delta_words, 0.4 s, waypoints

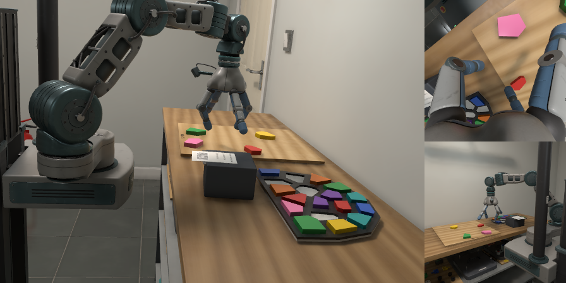R 54 257 1149, 1 100 0, 93 0 38, 68, tips 0 -43 158, 124 0 139, 0 43 158, -124 0 138. Base. Camera 359, 2 26 97, 100 -9 0

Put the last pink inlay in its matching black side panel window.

R left 38 down 1 away 34 ccw 32 open 1t500500499i499500500m500500500r500500500 B500500500
